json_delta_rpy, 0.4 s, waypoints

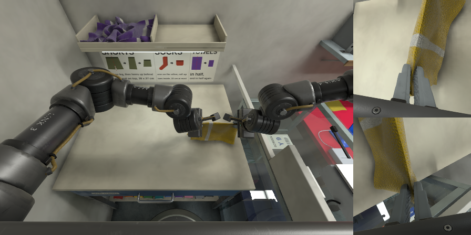R 518 -269 285, 55 -1 -83, 83 -2 55, 8. L 520 -107 287, 51 -35 -78, -83 2 -56, 8. Base. Head 0 52. Camera 126 -1 830, 62 0 -78, 0 -100 0

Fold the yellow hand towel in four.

{"right": {"position": {"x": -25.2, "y": 0.3, "z": -22.2}, "rotation": {"roll": 0.1, "pitch": -0.7, "yaw": 0.0}, "grip": 0.04}, "left": {"position": {"x": -25.7, "y": 1.7, "z": -21.6}, "rotation": {"roll": 0.0, "pitch": -0.6, "yaw": 0.0}, "grip": 0.04}, "head": {"pan": 0.0, "tilt": -0.1}}
